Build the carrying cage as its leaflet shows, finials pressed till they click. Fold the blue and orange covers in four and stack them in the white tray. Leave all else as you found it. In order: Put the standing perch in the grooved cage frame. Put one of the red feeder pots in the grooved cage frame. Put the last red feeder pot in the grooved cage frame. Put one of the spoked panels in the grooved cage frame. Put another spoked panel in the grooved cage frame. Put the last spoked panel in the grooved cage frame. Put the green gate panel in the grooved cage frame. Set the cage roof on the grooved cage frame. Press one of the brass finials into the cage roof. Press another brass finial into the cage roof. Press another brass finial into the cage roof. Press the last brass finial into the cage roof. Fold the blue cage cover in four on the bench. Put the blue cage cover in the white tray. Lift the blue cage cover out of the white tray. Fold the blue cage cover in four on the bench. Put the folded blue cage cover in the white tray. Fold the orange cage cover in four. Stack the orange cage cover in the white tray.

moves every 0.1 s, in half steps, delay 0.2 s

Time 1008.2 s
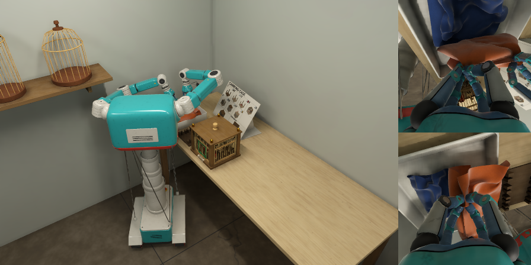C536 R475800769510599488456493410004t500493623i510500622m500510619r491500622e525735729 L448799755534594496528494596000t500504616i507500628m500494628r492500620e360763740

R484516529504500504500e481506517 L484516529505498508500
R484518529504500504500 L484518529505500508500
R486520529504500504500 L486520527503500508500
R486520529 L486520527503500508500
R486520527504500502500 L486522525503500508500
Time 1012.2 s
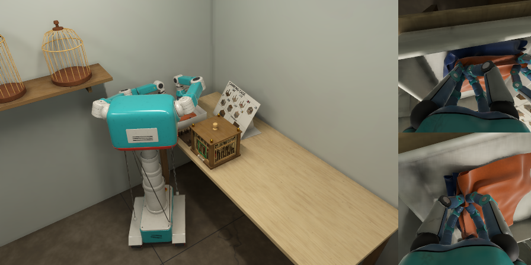C536 R461826796510598484456490411004t500493623i510500622m500510619r491500622e495754746 L434825782529596496528495596000t500504616i507500628m500494628r492500620e362770738

Rt500490499i506500498m500509502r493500499 L498496498t500518507i498500494m500502494r491500501
R502494500t500481500i519500501m500519504r480500502 Lt500523508i522500496m500478496r479500503
Rt500477501i521500501m500521504r478500502 L498494498t500526507i526500495m500473495r477500503
R500492500502500502500t500484501i517500502m500515503r483500502 L498492500502500502500t500515503r482500503
R500492500t500494501i507500501m500506501r493500501 L498492500t500505501i512500499m500487499r493500501
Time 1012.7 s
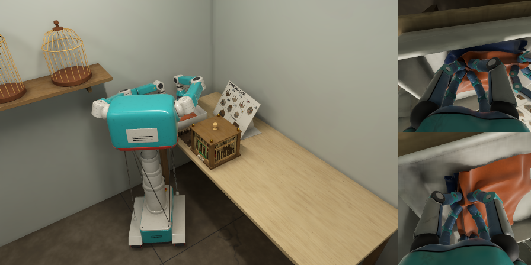C536 R461826797510598484456490411040t500473623i526500623m500527623r474500623e495754746 L434825782529596496528495596037t500528623i523500623m500478623r473500622e362770738

R500494500502500502500t500499500r498500500 L498494498502500502500m500496500
R500494500t500501500 L498494498m500500501r501500500
R500494500502500500500e500492500 L498494498500500502500
R502494500 L498494498500500502500
R500494498502500502500 L498494498
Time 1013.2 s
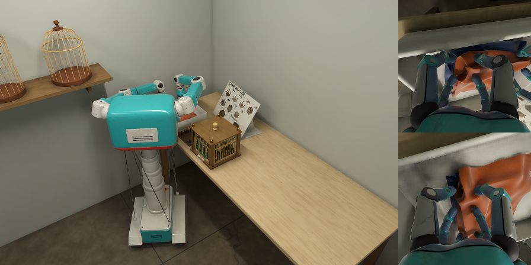C536 R461825797509599486456491411046t500470623i530500623m500530623r470500623e496753746 L433824783527596497528495596047t500530624i530500623m500470623r470500623e362769738

R500496498
hold
hold
hold
hold
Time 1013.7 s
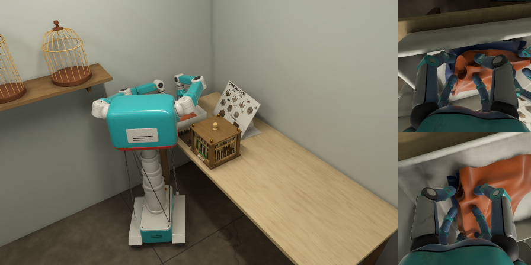C536 R462824797508599486456491411046t500470623i530500623m500530623r470500623e497752746 L433824783527596497528495596046t500530624i530500623m500470623r470500623e362769738

R502490498 L500492498502500502500
R502484498502500500500 L500484496
R504472498504500502500 L498470496504500502500
R504462498506500502500 L498460494506500504500
R504452496506500502500 L499452492508500504500
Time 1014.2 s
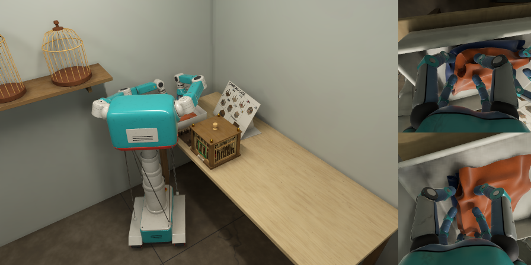C536 R462822797508599488456492411046t500470623i530500623m500530623r470500623e498751746 L433821782525597499528494596046t500530624i530500623m500470623r470500623e361767739

R504446494506500502500 L501448490506500504500
R503446492504500502500 L501446490504498502500
R503446490504500502500 L505444486504498500500
R505448486e517468489 L503446484
R505448482e517466487 L505446480502500500500
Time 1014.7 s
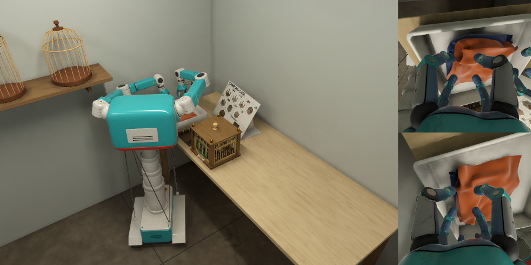C536 R463809796505600492456495410046t500470623i530500623m500530623r470500623e504744743 L433808780523597504528490596046t500530624i530500623m500470623r470500623e358761741

R507448478502500500500e521470485 L507448478504500498500
R508448476502500502500e523470483 L509448479
R508454476 L509456479
R507460478 L509460481502500500500
R505472482502500500500 L505472484
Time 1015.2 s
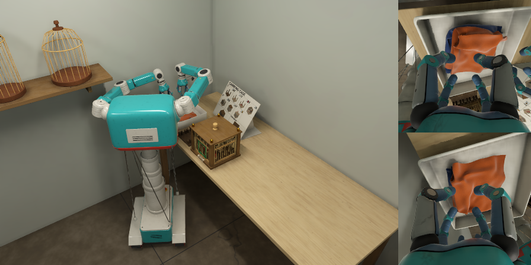C536 R465796791504600494456496410046t500470623i530500623m500530623r470500623e509735739 L435795775523597506527487595046t500530624i530500623m500470623r470500623e357755742

R503480488 L503480488
hold
hold
L500498500
hold
